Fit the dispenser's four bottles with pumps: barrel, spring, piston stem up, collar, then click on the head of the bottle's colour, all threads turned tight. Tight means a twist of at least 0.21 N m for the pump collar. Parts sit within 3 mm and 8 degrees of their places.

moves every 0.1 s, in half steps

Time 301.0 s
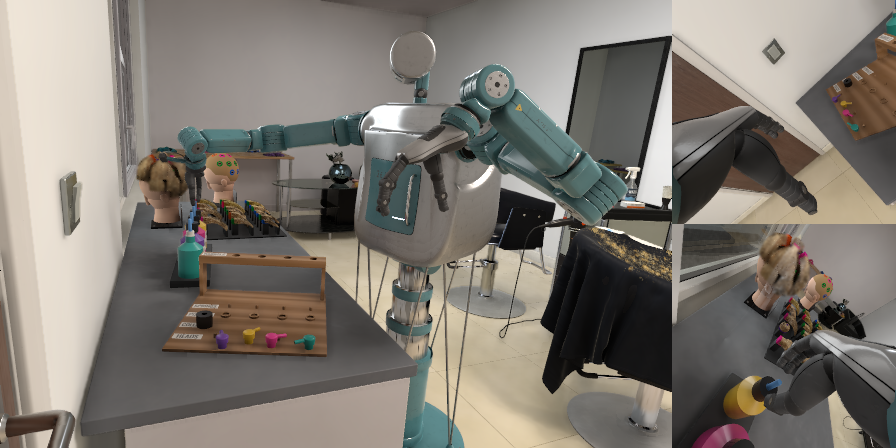C514 R388572604500600500485499599044t515517624i524576625m506576625e448521625 L535534432500600500593500536096t515512623i521394624m504394625e616526447

hold
hold
R500490500
R500480500
R500468500
R500462500e498478504
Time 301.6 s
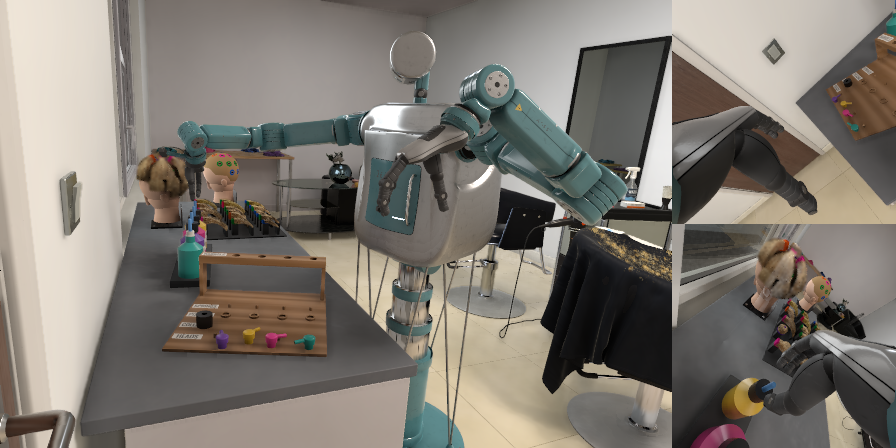C514 R388567604500600500485500599044t515517624i524576625m506576625e448519625 L535534432500600500593500536096t515512623i521394624m504394625e616526447

R500466500
R500476500
R500488500
hold
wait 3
B500501500
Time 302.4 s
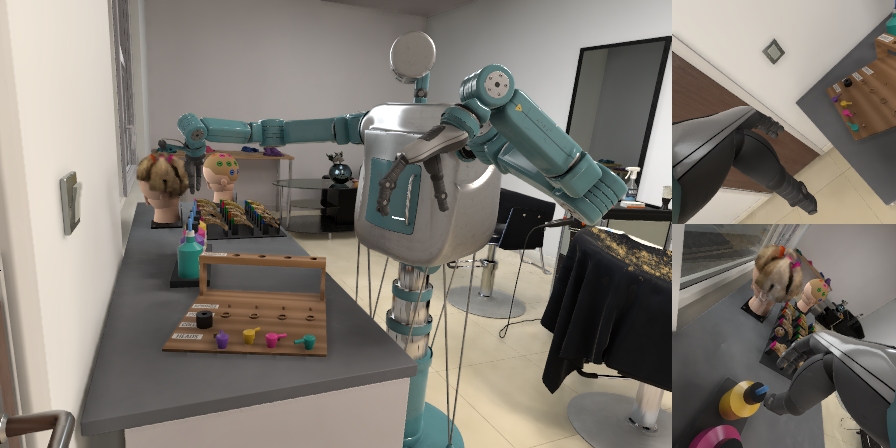C514 R388562604500600500485499599044t515517624i524576625m506576625e448516626 L535534432500600500593500536096t515512623i521394624m504394625e616526447

B502508500
B505520500
B508533500
B511544500
B513553500
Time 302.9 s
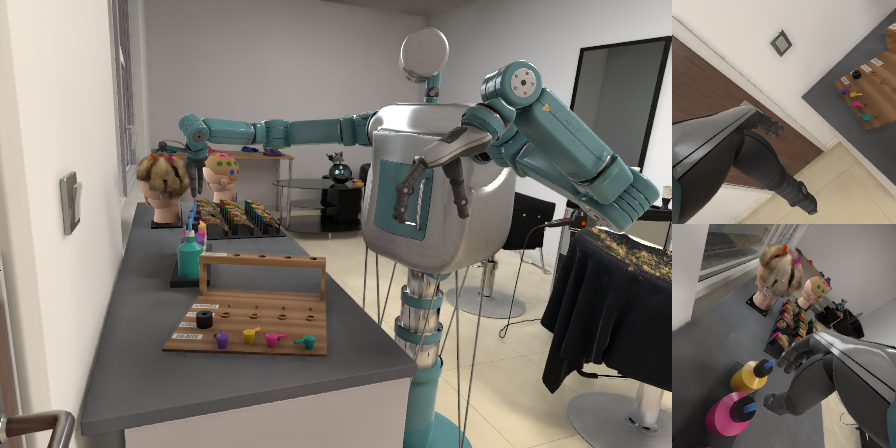C514 R394562589500600500485500599044t515517624i524576625m506576625e453516613 L541533416500600500593500536096t515512623i521394624m504394625e621526435

B514557500
B514557500
B513554501
B511548501
B509538500
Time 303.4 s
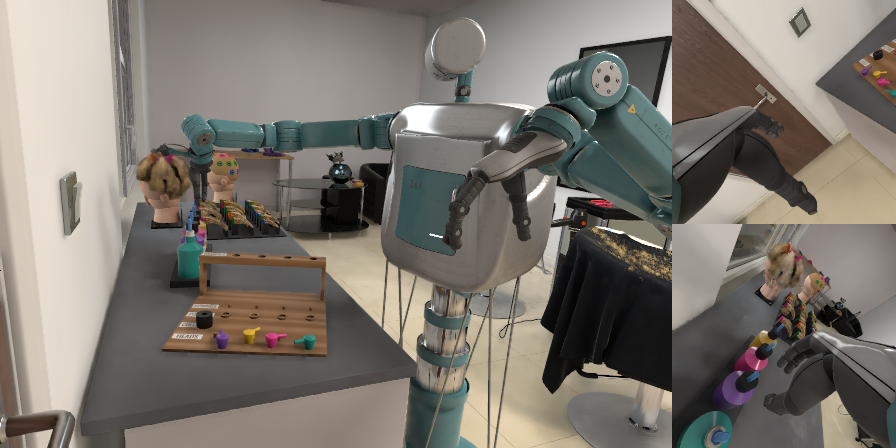C514 R405562562500600501485499599044t515517624i524576625m506576625e464516584 L552534390500600500593500536096t515512623i521394624m504394625e633526406

B506525500
B503512500
hold
hold
hold
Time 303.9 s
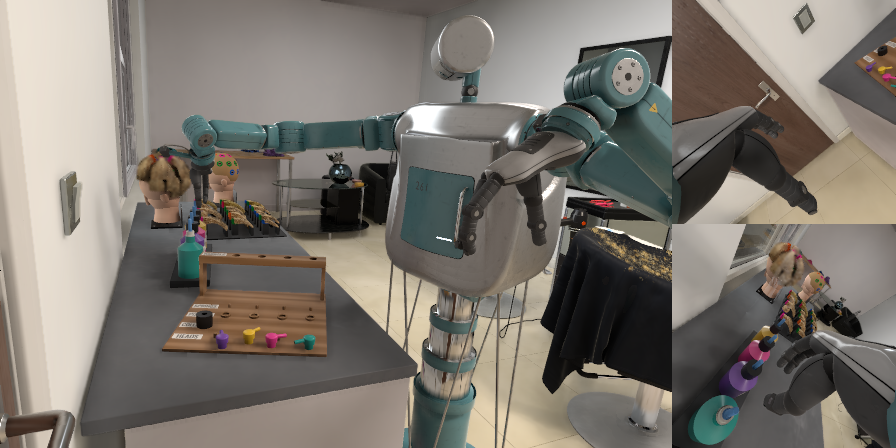C514 R408562556500600500485499599044t515517624i524576625m506576625e467516577 L554533384500600500593500536096t515512623i521394624m504394625e636526399

hold
hold
hold
hold
R506500485500494500500
R512502465500486500500
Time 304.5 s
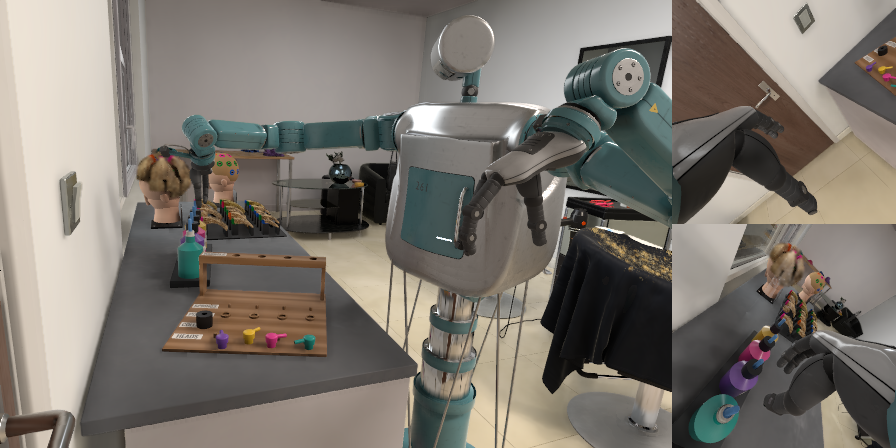C514 R408562555500600500484499599044t515517624i524576625m506576625e467516577 L555533383500600500593500536096t515512623i521394624m504394625e636526399

R520504442500476500500
R525506423500468500500
R529506411500464500500
R530508407500462500500
R529512409500462500500e499504468
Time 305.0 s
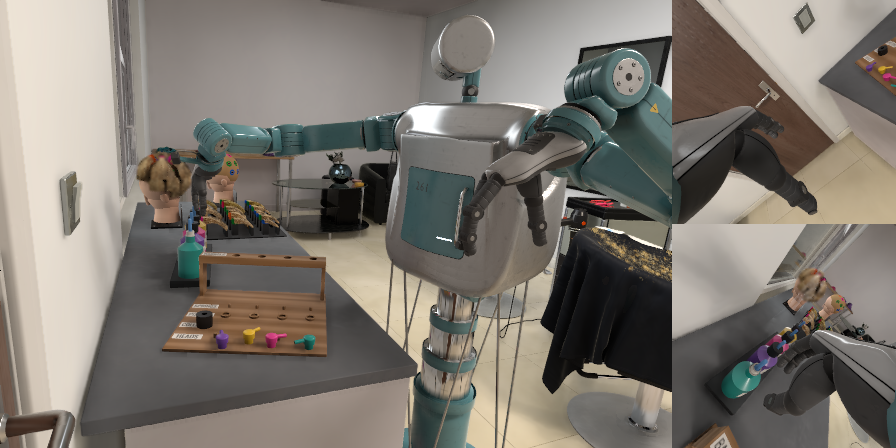C514 R414564534499600501456499590044t515517624i524576625m506576625e467519571 L555534383500600500593500536096t515512623i521394624m504394625e636526399

R529518411498462499500e498502465
R528522413498462499500
R530528414500460500500
R529534416500460500500
R527538417498462499500
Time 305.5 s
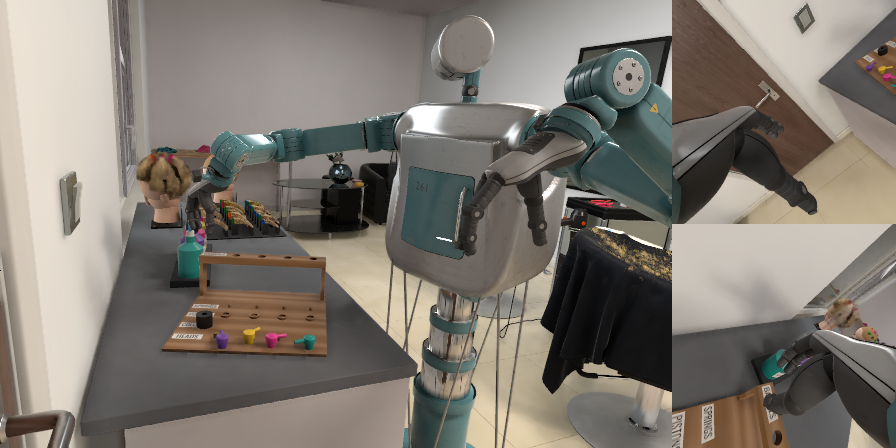C514 R421570513499600501429499571044t515517624i524576625m506576625e467521562 L555534383500600500593500536096t515512623i521394624m504394625e636526399

R526544421498462499500
R525548423500462500500
R525552423500462500500e512518461
R525554423498462499500e512516461
R525556425498462499500
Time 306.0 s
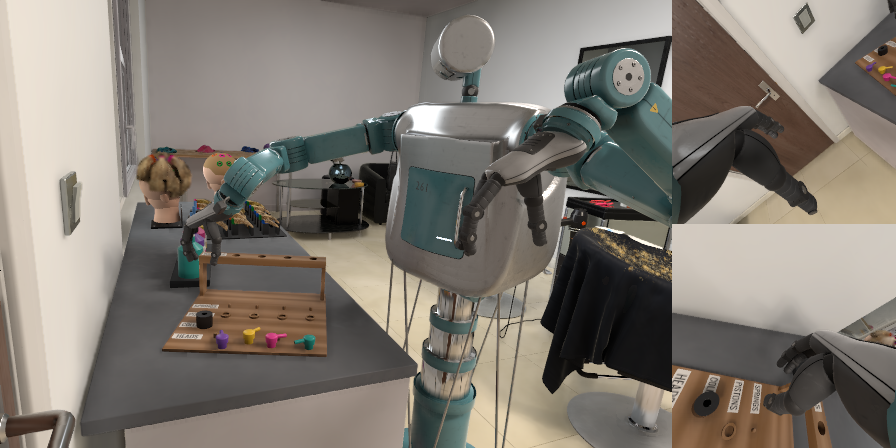C514 R429584490500600500408500538044t515517624i524576625m506576625e470527551 L555534383500600500593500536096t515512623i521394624m504394625e636526399

R525558427500462500500
R522562437499464502500
R517564452499468502500
R507556474498478499500
R502540492498488499500
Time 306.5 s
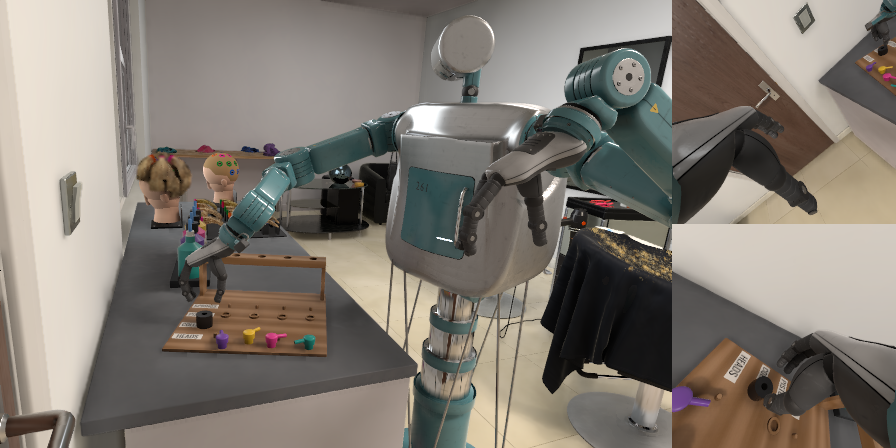C514 R433600475500600501400500509044t515517624i524576625m506576625e475534542 L555534383500600500593500536096t515512623i521394624m504394625e636526399

R500522500
hold
hold
hold
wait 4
R499500502
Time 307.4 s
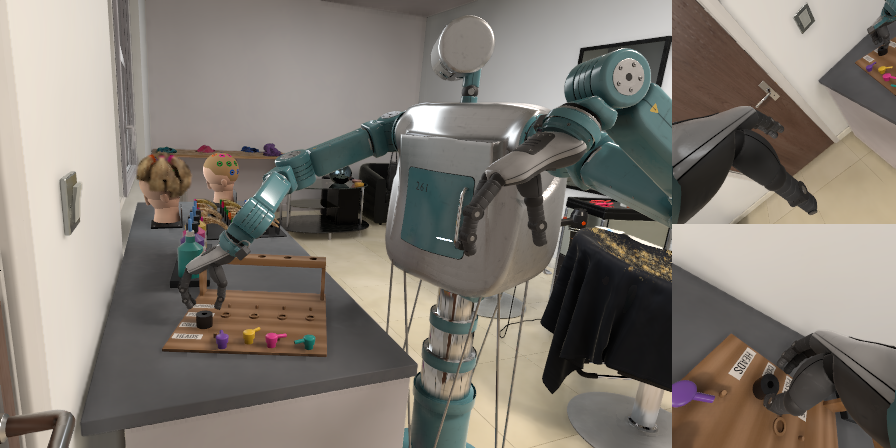C514 R433602475500600500400500507044t515517624i524576625m506576625e475535542 L555534383500600500593500536096t515512623i521394624m504394625e636526399

hold
hold
hold
R500510500
R500520500
R500526500
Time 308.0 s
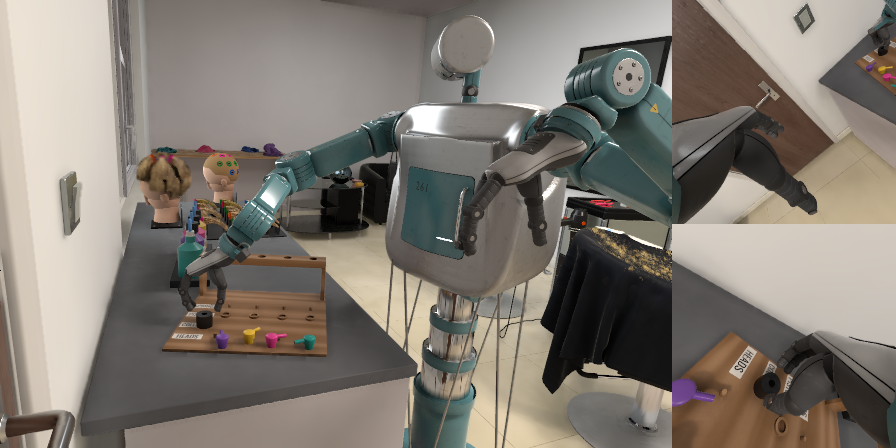C514 R433605475500600500400500508044t515517624i524576625m506576625e476536542 L555534383500600500593500536096t515512623i521394624m504394625e636526399

R498526499t500503500i500498500m500497500
R501524498t500505500i500496500m500495500
R500520500i500496500m500495500e505502491
R500512500t500504500i500496500m500495500
Rt500504500i500496500m500495500
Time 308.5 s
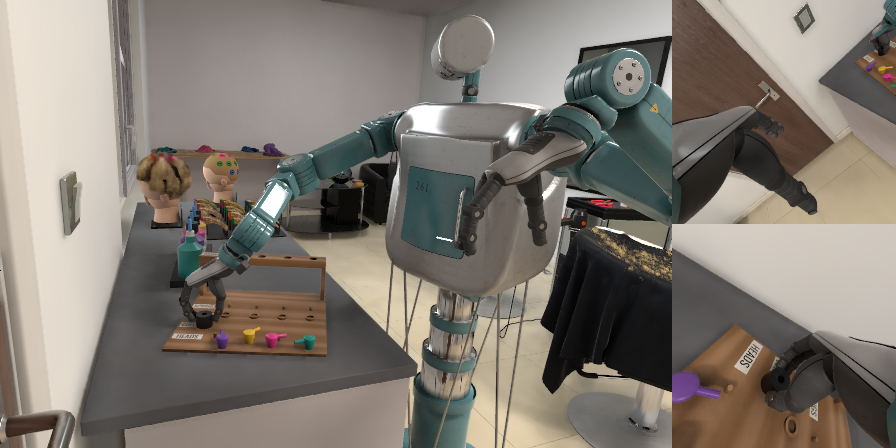C514 R433610475500600500400500507034t515522624i524571625m506571625e477538540 L555533383500600500593500536096t515512623i521394624m504394625e636526399

Rt500504500i500496500m500495500
Rt500504500i500496500m500495500
Rt500504499i500499500m500498499
Rt501514497i499495499m500494498
Rt502524493i499491498m499490496
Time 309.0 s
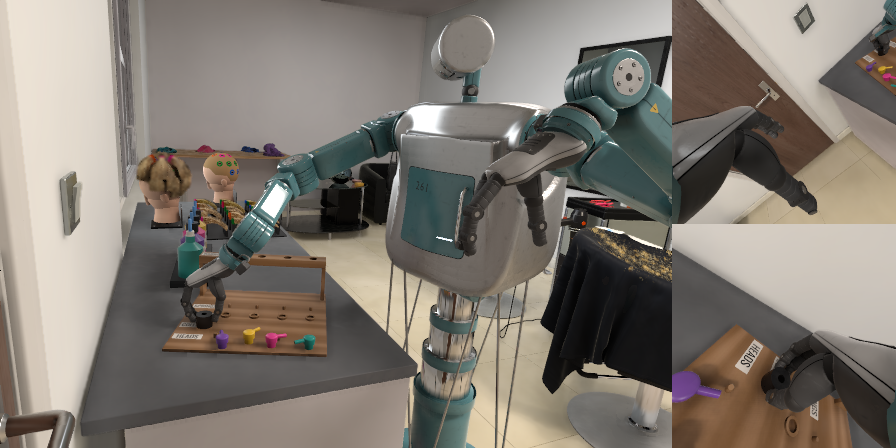C514 R433610475500600500400500507029t515524624i524569625m507567625e477538540 L555534383500600500593500536096t515512623i521394624m504394625e636526399

Rt502526492i498489497m499488495
Rt502526492i498486497m499486495
Rt502525492i498486496
R500498500
R499486502502498501500m500487495
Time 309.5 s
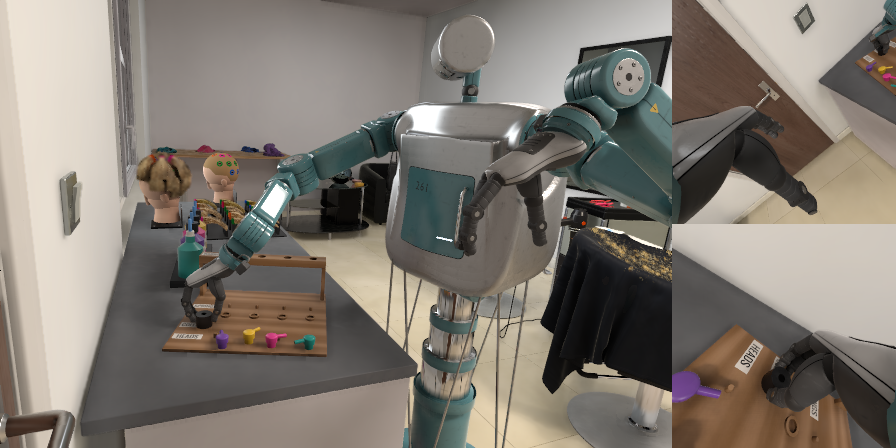C514 R433610475500600500400500507026t515526624i523568625m506566625e477538540 L555534383500600500593500536096t515512623i521394624m504394625e636526399

R496470507500496500500
R489454526500488500500
R481442544500478500500
R472432560500470500500
R469428567500466500500
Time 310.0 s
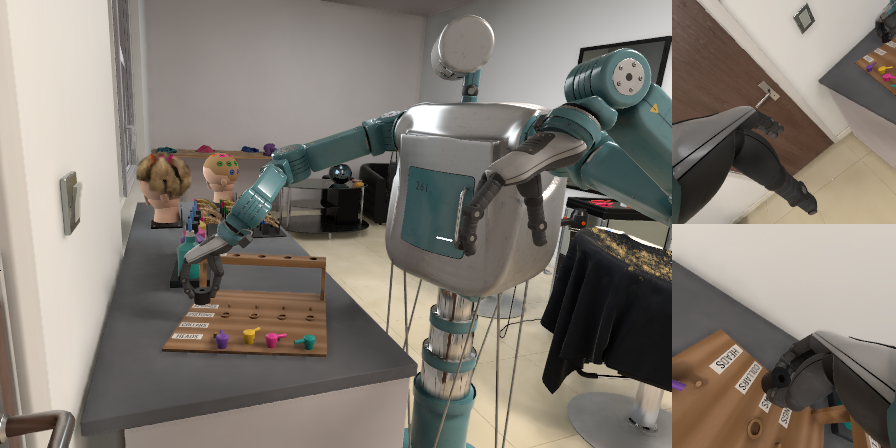C514 R429597484499600500400499492027t515526624i523568625m506566625e471531555 L555534383500600500593500536096t515512623i521394624m504394625e636526399

R468426569498464499500e477450601
R470428568499464497500e486450597
R468430572501466498500e496454591
R467434573500466500500e505458589
R466440577500464500500
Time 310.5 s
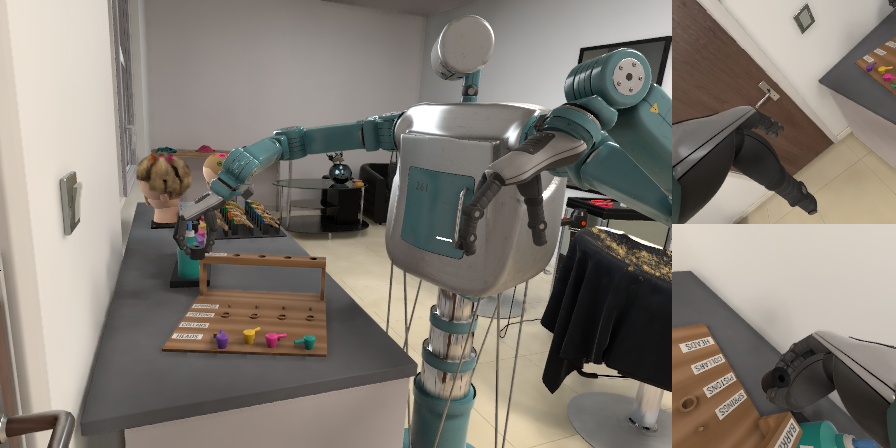C514 R421578503500600500408500461026t515526624i523568625m506566625e468519581 L555533383500600500593500536096t515512623i521394624m504394625e636526399

R464446580501464498500
R461452586501464498500
R459462589500464500500
R458470591498464499500
R460474592500464500500
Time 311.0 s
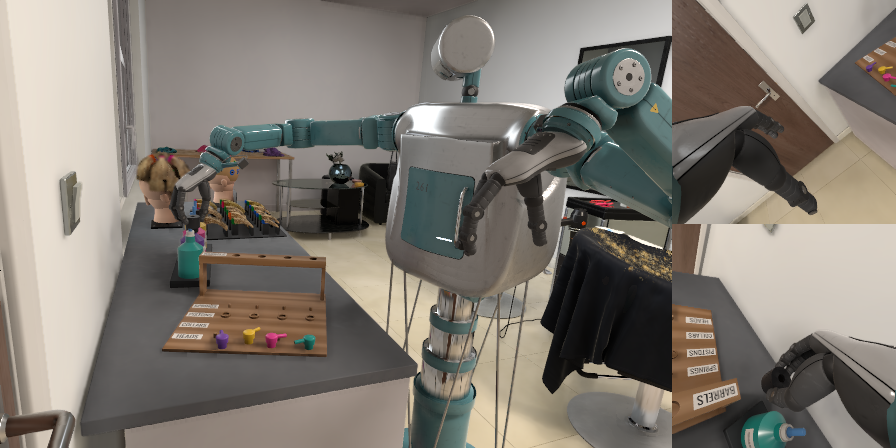C514 R412567524500600499424500435026t515526624i523568625m506566625e474513599 L555534383500600500593500536096t515512623i521394624m504394625e636526399

R463478587500466500500
R467484575500470500500
R476494553500478500500
R487504529500488500500
hold
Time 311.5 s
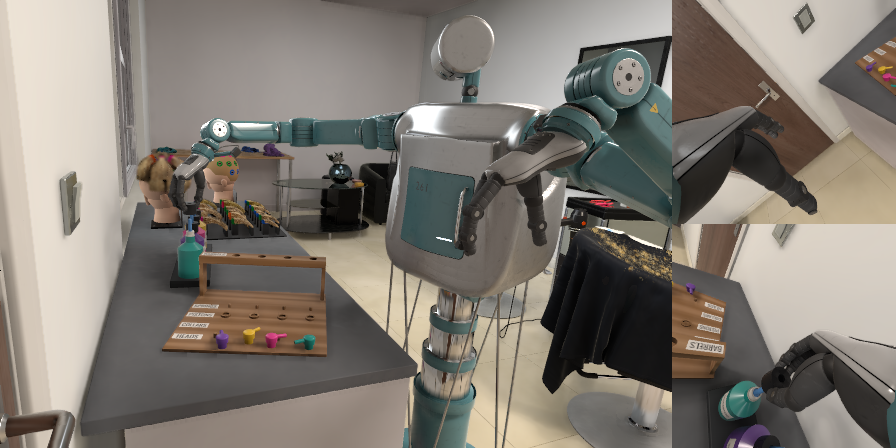C514 R404563543501600499443499418026t515526624i523568625m506566625e476513603 L555534383500600500593500536096t515512623i521394624m504394625e636526399

R499502502502498501500
hold
hold
hold
hold
R500514500
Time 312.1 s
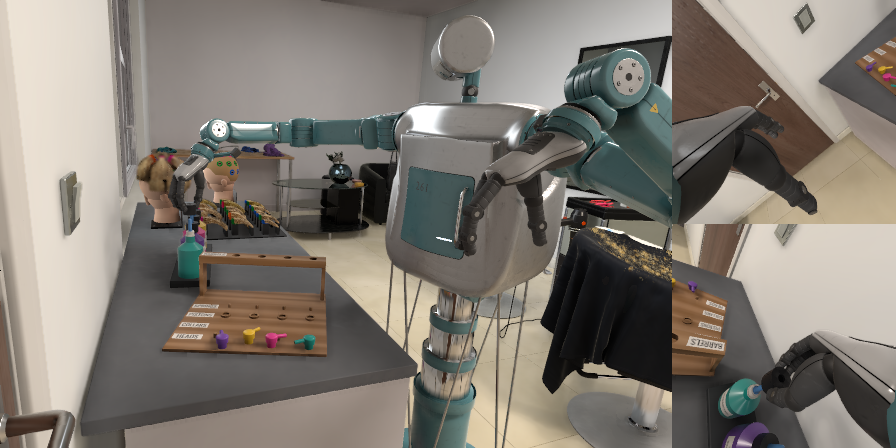C514 R404563544500600499444500417026t515526624i523568625m506566625e476513603 L555534383500600500593500536096t515512623i521394624m504394625e636526399

R501530498501500498500
R501538498
R501538498
R500530500
R499520502
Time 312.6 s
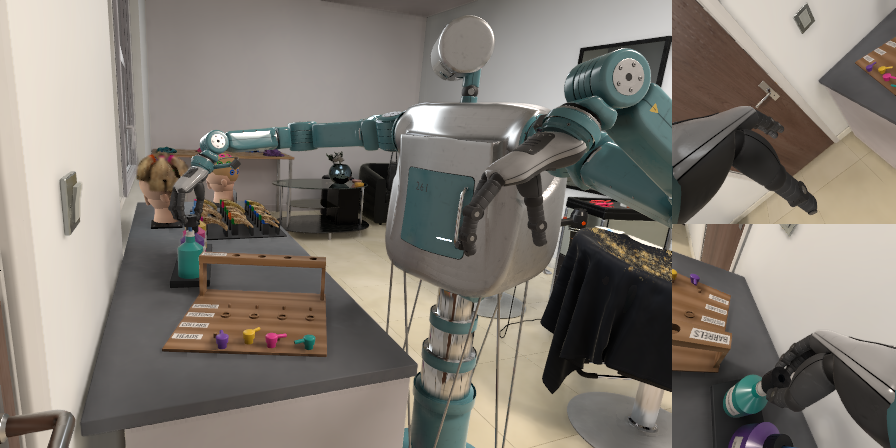C514 R404571543501600500444501417026t515526624i523568625m506566625e475516602 L555534383500600500593500536096t515512623i521394624m504394625e636526399

R500514500t501526491m500488495
R500512500e500496500
hold
hold
R500500500
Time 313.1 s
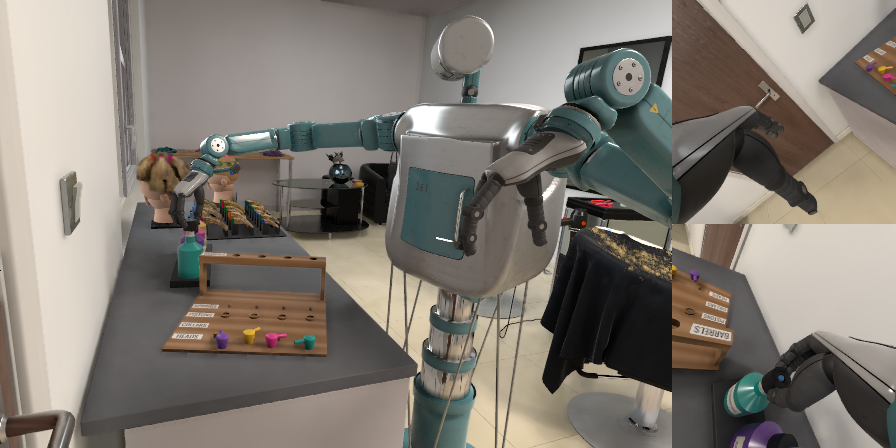C514 R404574543501600500444500417026t514526624i523568625m506567625e475516601 L555533383500600500593500536096t515512623i521394624m504394625e636526399

hold
R500502500
R501510498
R501520498
R500524500501500503500
R500522500501504503500
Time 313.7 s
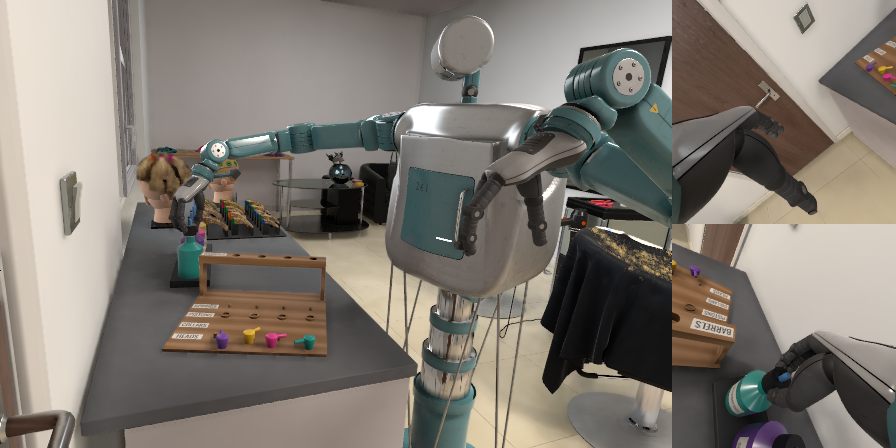C514 R404578543500600500444500417026t514526624i523568625m506567625e475517601 L555534383500600500593500536096t515512623i521394624m504394625e636526399

R502514501502530501500
R502506501500556500500
R500502500500568500500
R500502500500572500500
R500502500500576500500t504526492
